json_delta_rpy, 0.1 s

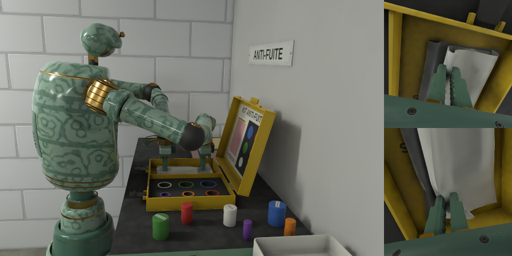R 493 -156 870, 6 16 -98, 32 93 17, 8. L 336 -100 871, 6 17 -98, 33 93 18, 8. Base. Camera -108 -1234 1328, 44 87 -22, 89 -45 2

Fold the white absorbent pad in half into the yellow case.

{"right": {"position": {"x": -1.5, "y": -3.9, "z": -3.7}, "rotation": {"roll": 0.3, "pitch": 0.0, "yaw": 0.0}, "grip": 0.04}, "left": {"position": {"x": -1.3, "y": -3.4, "z": -3.7}, "rotation": {"roll": 0.2, "pitch": -0.1, "yaw": 0.0}, "grip": 0.04}}
